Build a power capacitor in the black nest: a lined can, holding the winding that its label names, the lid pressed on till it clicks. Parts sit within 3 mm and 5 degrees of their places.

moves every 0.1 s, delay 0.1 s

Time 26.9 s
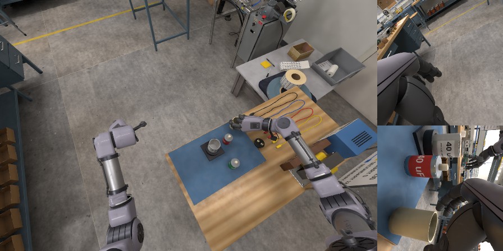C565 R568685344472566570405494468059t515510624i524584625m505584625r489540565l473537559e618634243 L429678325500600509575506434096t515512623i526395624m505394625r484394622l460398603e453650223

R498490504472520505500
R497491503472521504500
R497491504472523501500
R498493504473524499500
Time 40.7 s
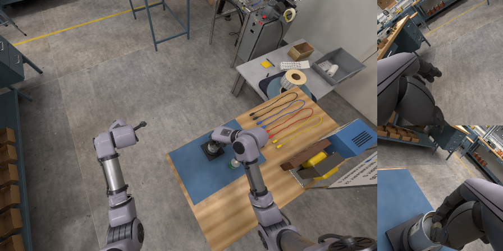C565 R534681310494600501414495552004t515536624i521557626m505554625r488543556l472540551e574656224 L429678325500600509575506434096t515512623i526395624m505394625r484394622l460398603e454650223

Ri500501500m500501500
Rt500499500i500501500
Rt500497500i500503500m500503500
hold
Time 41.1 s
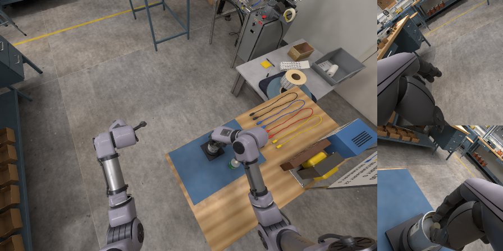C565 R534681311494600501414495552008t515534624i522559626m505556626r488543556l472540551e574656224 L429678325500600509575506434096t515512623i526395624m505394625r484394622l460398603e454650223

Rt500499500
Rt500501500m500503500r500499503l500499503
R501498500t501500500m500503500r500499505l500499504
R503490500501501499500t500496500i500504500m500506500r500499505l500499504
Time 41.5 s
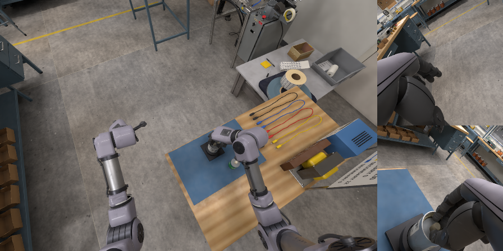C565 R534681311494600501414495552013t515533624i522562626m505560625r488542558l472539552e574656224 L429678325500600509575506434096t515512623i526395624m505394625r484394622l460398603e454650223

R508482501501502499500t500492500i501507499m500508500r500499505l500499505
R524487503502505498500t500490500i501510500m500510500r500499505l500499504
R541498506502507496500t500489500i501510500m500511500r500499504l500499503
R548507506502507496500t500489500i501510500m500511500
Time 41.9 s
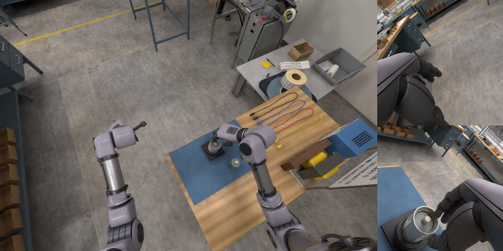C565 R542676312497600503417496556031t515524624i523571626m505570625r489541565l473538558e581655225 L429678325500600509575506434096t515512623i526395624m505394625r484394622l460398603e454650223

R549511506503507496500t500489500i501510500m500511500l500500501
R547513506503507496500t500489500i501511500m500511500
R546515506503507497500t500489500i501510500m500510500
R547516507503506497500t500493500
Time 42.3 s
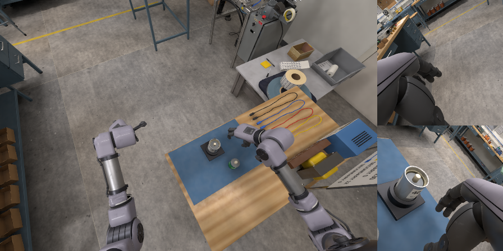C565 R563681315504600507424498565059t515510624i524584626m505584626r489540566l473538559e609644223 L429678325500600509575506434096t515512623i526395624m505394625r484394622l460398603e453650223

R546516506503506497500
R547518507504506497500
R545518506504506497500
R542517505503506497500
